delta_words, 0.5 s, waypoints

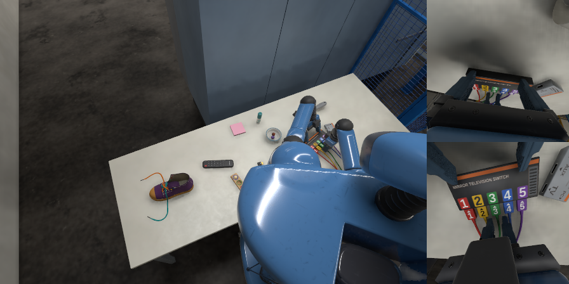R 593 1222 631, 0 100 0, 78 0 63, 20. L 526 1217 714, 30 88 -37, 78 -1 62, 93. Base. Camera 1250, -3 87 49, 100 4 0

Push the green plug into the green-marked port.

R right 5 up 76 near 20 tipaway 8 open 39 L left 9 up 54 away 9 tipaway 0 open 1 B500500500
